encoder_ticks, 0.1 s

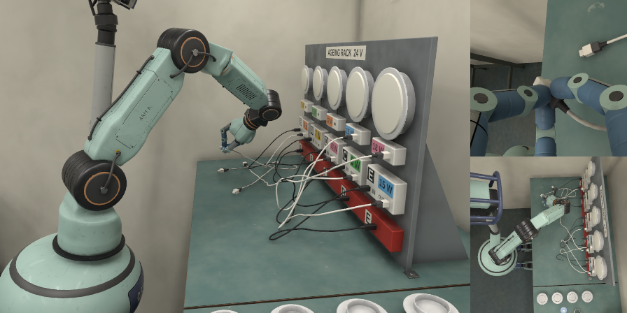R joints -34 25 91 -135 -72 -131, 291 427 921, -55 54 -64, 55 -34 -76, 5, tips 0 -6 141, 12 3 144, -12 3 143. Torso joints 128. Base. Camera 250 -815 1252, 6 96 -29, 100 -7 -4
1661,2335,3089,514,1225,557,5,0,-6,141,12,3,144,-12,3,143,128,0,0,2048

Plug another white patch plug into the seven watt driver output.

1687,2268,3197,598,1335,578,0,0,-6,142,-7,1,133,8,1,132,128,0,0,2048
